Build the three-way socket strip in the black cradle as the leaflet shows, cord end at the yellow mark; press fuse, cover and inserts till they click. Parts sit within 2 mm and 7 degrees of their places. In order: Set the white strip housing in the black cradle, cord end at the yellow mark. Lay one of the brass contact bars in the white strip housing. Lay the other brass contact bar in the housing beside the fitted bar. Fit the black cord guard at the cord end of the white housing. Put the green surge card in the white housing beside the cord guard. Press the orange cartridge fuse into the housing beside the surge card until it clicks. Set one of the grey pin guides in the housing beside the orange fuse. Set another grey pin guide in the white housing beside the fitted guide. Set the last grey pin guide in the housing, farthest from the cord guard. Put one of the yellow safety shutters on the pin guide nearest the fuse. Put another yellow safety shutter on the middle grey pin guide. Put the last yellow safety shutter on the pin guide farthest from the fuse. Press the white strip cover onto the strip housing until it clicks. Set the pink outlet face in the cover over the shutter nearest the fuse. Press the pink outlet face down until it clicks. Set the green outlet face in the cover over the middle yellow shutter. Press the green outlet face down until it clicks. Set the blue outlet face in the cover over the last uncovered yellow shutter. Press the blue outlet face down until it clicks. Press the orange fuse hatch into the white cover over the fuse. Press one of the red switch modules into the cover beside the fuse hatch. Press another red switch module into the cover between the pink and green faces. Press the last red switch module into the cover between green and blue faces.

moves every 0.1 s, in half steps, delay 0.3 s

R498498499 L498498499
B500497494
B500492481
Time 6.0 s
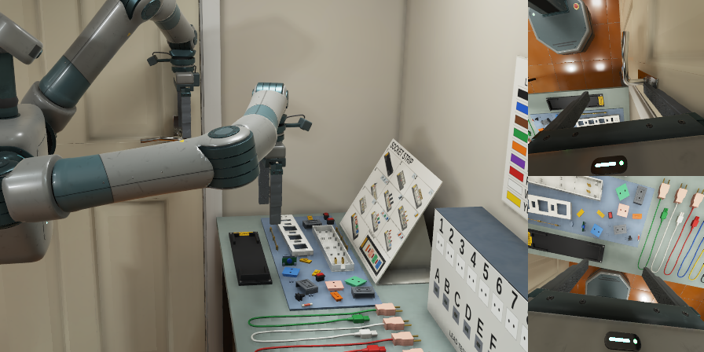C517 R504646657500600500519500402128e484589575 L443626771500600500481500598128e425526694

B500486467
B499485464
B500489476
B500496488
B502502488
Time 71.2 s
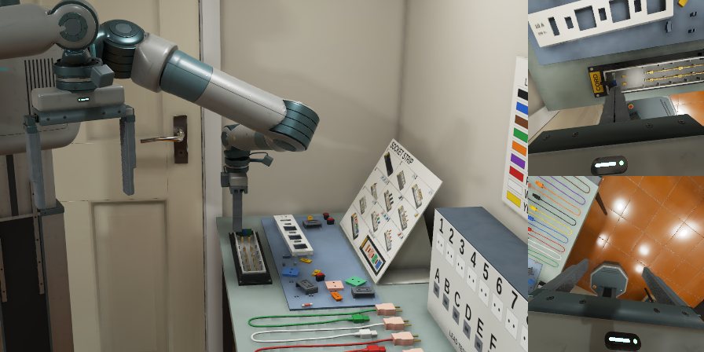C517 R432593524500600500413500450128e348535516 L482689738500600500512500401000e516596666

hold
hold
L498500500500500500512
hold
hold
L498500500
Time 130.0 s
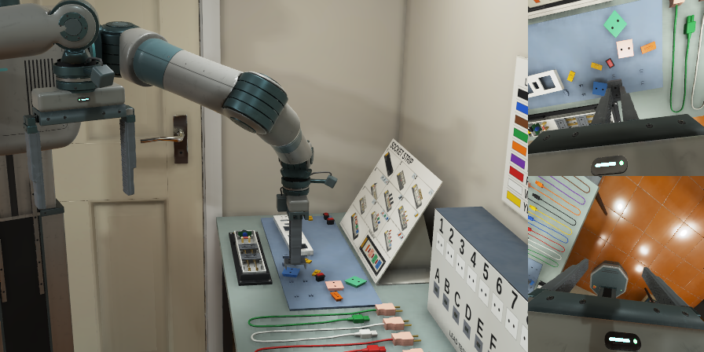C517 R432593524500600500413500450128e348535516 L518682672501600500509500400019e496570604

L433518530500498500500
L461516517
hold
L492502502
hold
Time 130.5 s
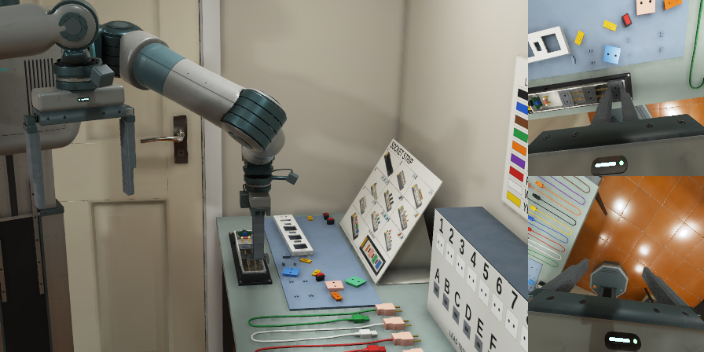C517 R432593524500600500413500450128e348535516 L496684682501600500512500401019e496579607

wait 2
L498500500
L500504500
L500508500e492508494
L500508500e490510494
L498508500
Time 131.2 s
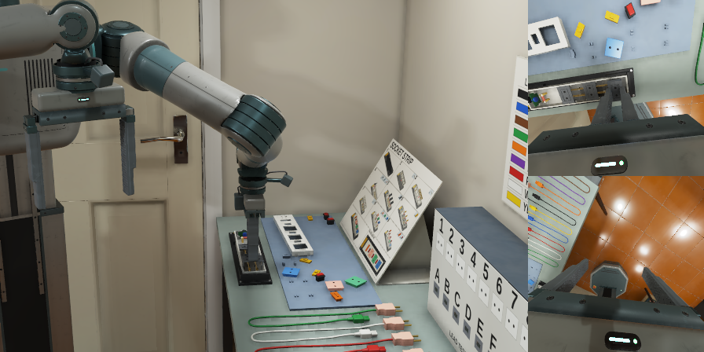C517 R432593524500600500413500450128e348535516 L494686683500600500512500401019e495581607

L498506500
hold
hold
hold
L496502501
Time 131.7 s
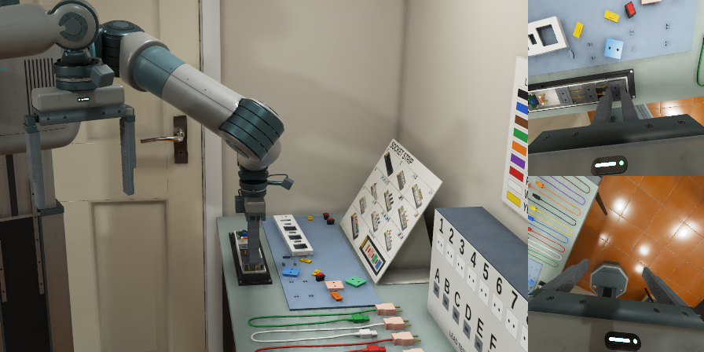C517 R432593524500600500413500450128e348535516 L494687682500600500512500401019e494583607

L496506501
L498508500
L498508500
hold
hold
hold
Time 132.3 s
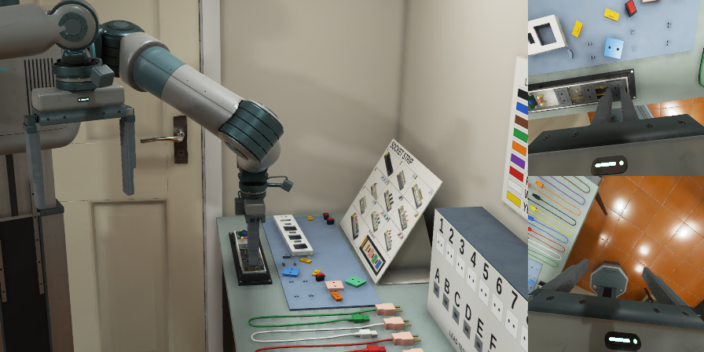C517 R432593524500600500413500450128e348535516 L494689682500600500512500401019e494584607

hold
L498504500
L498508500
L499510502
L499508502
hold
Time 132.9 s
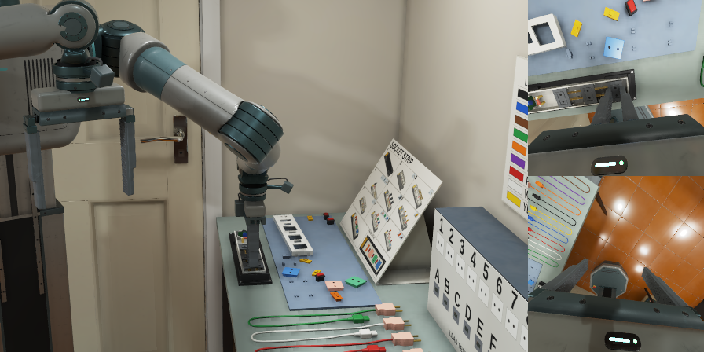C517 R432593524500600500413500450128e348535516 L494690682500600500512500401019e494585607

L498502500
hold
hold
L498500500500500500510
L498500500500500500505
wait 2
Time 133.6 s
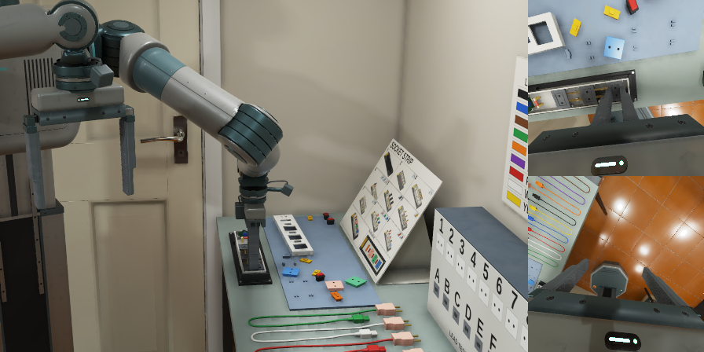C517 R432593524500600500413500450128e348535516 L494691683500600500512500401019e494586608

L498492500
L498478500
L508466506500504500500
L527464518500510500500
L550472536500524500500
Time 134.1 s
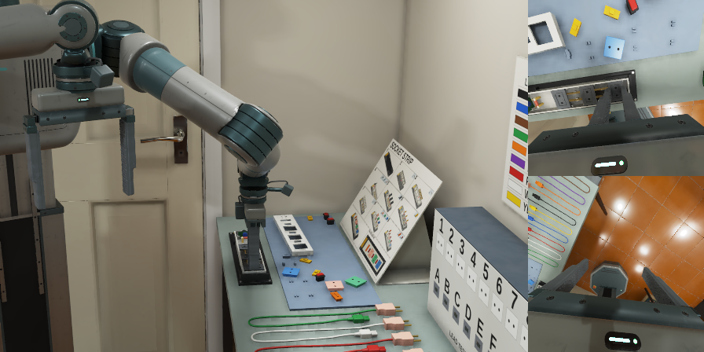C517 R432593524500600500413500450128e348535516 L494691683500600500512500401024e494586608

L574484550500540500500
L588490561500556500500
L598496565500566500500e522542548
L595498564500568498500
L588500559500562498500
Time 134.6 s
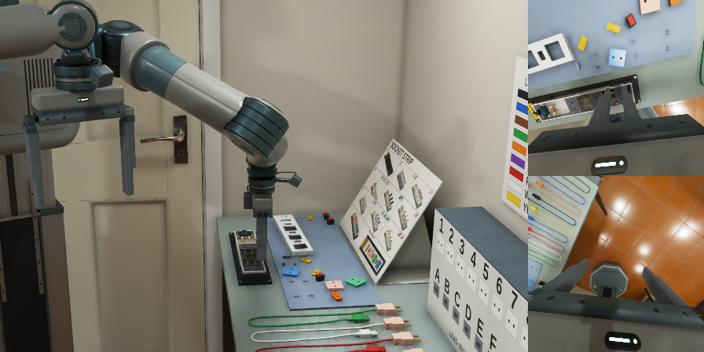C517 R432593524500600500413500450128e348535516 L501686687500600500501500400024e498584611

L578502551500550498500
L566508544500536498500
L547510532501522498500
L525506519501512498500
hold
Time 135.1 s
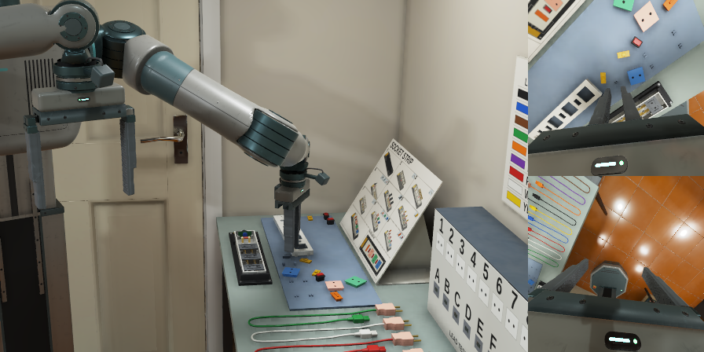C517 R432593524500600500413500450128e348535516 L521686699499600500458499409024e503591622

hold
hold
hold
L501508498500498500491
L507518494
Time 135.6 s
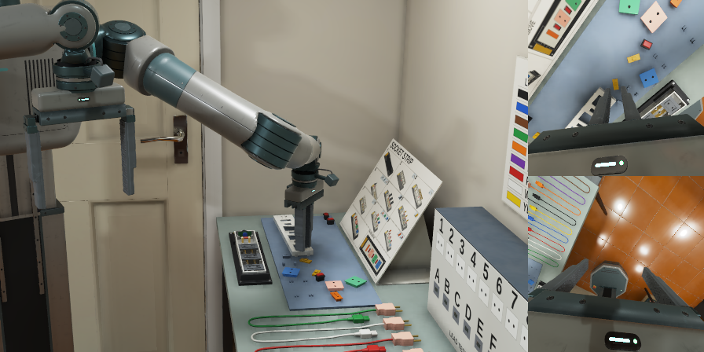C517 R432593524500600500413500450128e348535516 L527688704500600500449500414024e504594626

L509526494498496500500
L507528494
L502526500
L500524500
L498518500
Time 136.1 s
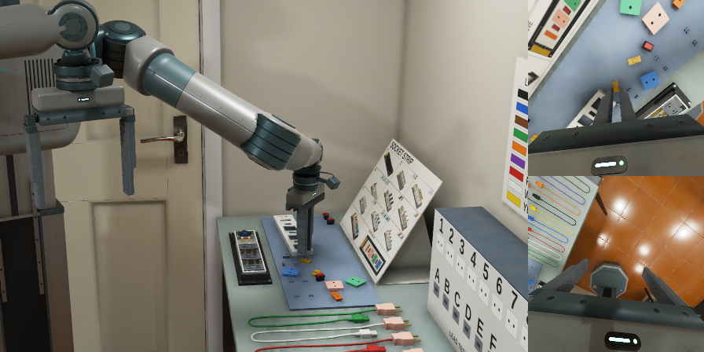C517 R432593524500600500413500450128e348535516 L528690703500600500449500414015e504595627

L498512500
hold
hold
hold
hold
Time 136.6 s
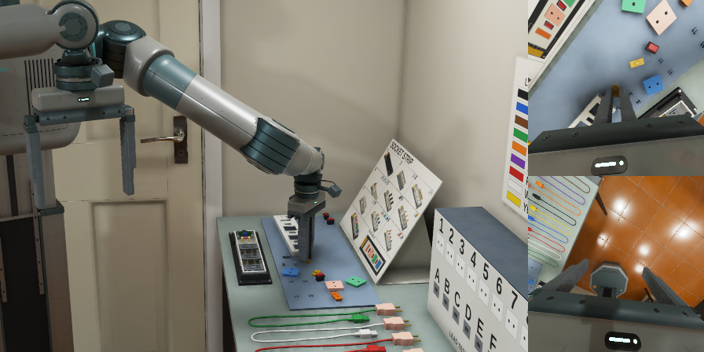C517 R432593524500600500413500450128e348535516 L528695702500600500450500413015e503597628

L498498500500500500485
hold
hold
hold
L496494501
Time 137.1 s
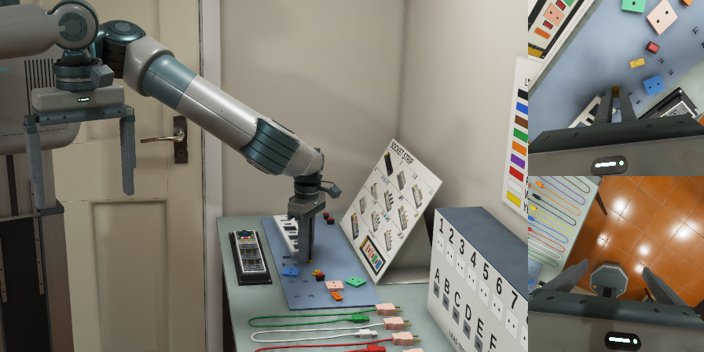C517 R432593524500600500413500450128e348535516 L529695703500600500450500413010e503598628

L494476501500498500500
L487454505500494500500
L462442513500482500500
L432444524500468500500
L403460535500454500500
L388474541500444500500
